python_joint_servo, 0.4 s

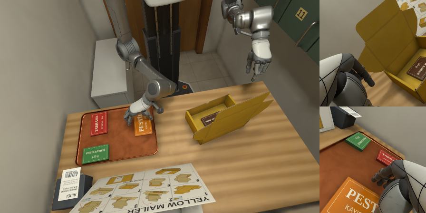R joints -4 4 -21 97 -34 -107 116, 417 -308 32, 8 -4 -100, -18 -98 3, 101, tips 9 -7 134, 25 109 136, 7 110 136, -11 110 132. L joints -13 25 -19 136 9 -66 14, 452 241 186, 19 -6 -98, -94 28 -20, 27, tips 14 -21 134, 16 -81 136, 6 -46 80, -11 -44 71. Torso joints 868. Base. Camera 807 -281 751, -52 11 -85, 32 94 -7
right.servo_j([-0.061, 0.069, -0.367, 1.685, -0.597, -1.860, 2.027])
right.gripper.move(0.101)
right.move_thumb(0.009, -0.007, 0.134)
right.move_index(0.025, 0.109, 0.136)
right.move_middle(0.007, 0.110, 0.136)
right.move_ring(-0.011, 0.110, 0.132)
left.servo_j([-0.225, 0.441, -0.340, 2.375, 0.164, -1.152, 0.247])
left.gripper.move(0.027)
left.move_thumb(0.014, -0.021, 0.134)
left.move_index(0.016, -0.081, 0.136)
left.move_middle(0.006, -0.046, 0.080)
left.move_ring(-0.011, -0.044, 0.071)
torso.move(0.868)
base.move(0.000, 0.000, 0.000)

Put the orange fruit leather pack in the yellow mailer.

right.servo_j([-0.064, 0.077, -0.378, 1.647, -0.581, -1.826, 2.064])
right.gripper.move(0.104)
right.move_thumb(0.009, -0.010, 0.133)
right.move_index(0.025, 0.112, 0.135)
right.move_middle(0.007, 0.112, 0.136)
right.move_ring(-0.011, 0.114, 0.132)
left.servo_j([-0.225, 0.440, -0.341, 2.372, 0.163, -1.150, 0.246])
left.move_middle(0.006, -0.047, 0.080)
torso.move(0.869)
